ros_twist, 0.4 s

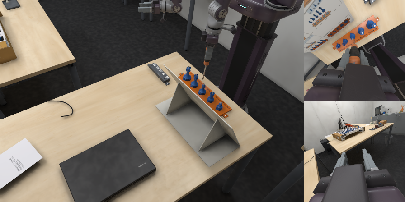R 417 -456 254, 79 -60 -9, -61 -80 0, 50. L 385 133 259, -1 0 -100, -69 -72 0, 30. Base. Camera 1100 761 942, -36 -56 -75, -85 53 0

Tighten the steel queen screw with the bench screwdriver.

right_twist: {linear: {x: 0.000, y: 0.000, z: 0.000}, angular: {x: 0.00, y: 0.00, z: 0.00}}
right_gripper: {position: 0.050}
left_twist: {linear: {x: -0.003, y: -0.031, z: 0.009}, angular: {x: 0.01, y: -0.02, z: 1.81}}
left_gripper: {position: 0.028}
cmd_vel: {linear: {x: 0.000, y: 0.000}, angular: {z: 0.000}}
